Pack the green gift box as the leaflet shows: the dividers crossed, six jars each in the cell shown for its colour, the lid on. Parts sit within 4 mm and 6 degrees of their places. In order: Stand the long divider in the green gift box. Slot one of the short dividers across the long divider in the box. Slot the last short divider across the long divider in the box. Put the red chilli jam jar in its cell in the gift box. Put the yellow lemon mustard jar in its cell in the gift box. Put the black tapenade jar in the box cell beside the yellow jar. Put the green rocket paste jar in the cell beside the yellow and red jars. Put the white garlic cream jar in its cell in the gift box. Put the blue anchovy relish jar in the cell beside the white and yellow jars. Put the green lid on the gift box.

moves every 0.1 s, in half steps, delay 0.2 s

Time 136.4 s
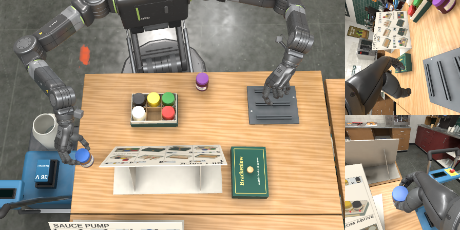C568 R405835354544584469443499418044t515515624i524574625m507574625r490542556l478542551e351817450 L584838405523587457588500548060t515491624i524416626m506416625r490460566l479461559e601826505

R543500600502468500500e470504544
R554498590502464500500e479498534
R563496576500462498500
R567498562500460498500
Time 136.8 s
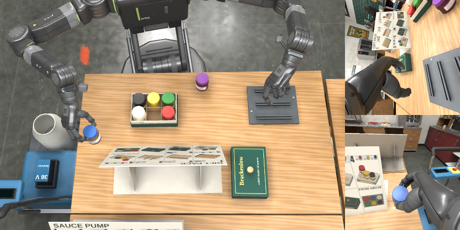C568 R411835376549584477458499409044t515515624i524574625m507574625r490542556l478542551e342817461 L584838406523587457588500548060t515491624i524416626m506416625r490460566l479461559e601826505

R568498548500460500500
R569498538502460500500
R571496530500460498500
R570496524500460498500
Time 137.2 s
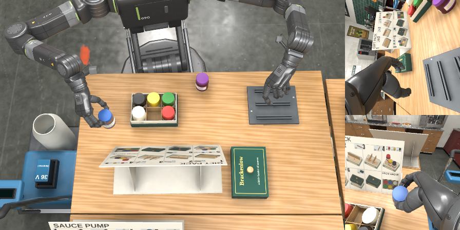C568 R425835390553584491485499401044t515515624i524574625m507574625r490542556l478542551e341817463 L584838405523587457588500548060t515491624i524416626m506416625r490460566l479461559e601826505

R571498520500462500500
R572496516500462500500
R575496515500460500500e537498454
R571496514500462500500e538496456
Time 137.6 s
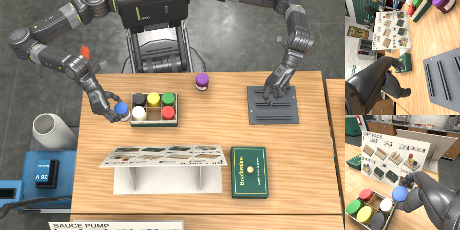C568 R439835395553584507512500401044t515515624i524574625m507574625r490542556l478542551e346818457 L584838405523587457588500548060t515491624i524416626m506416625r490460566l479461559e601826505

R570498516500462500500e542500455
R570504516500462498500e544506455
R563522514500468498500
R549538510498474500500t504524495r499501500
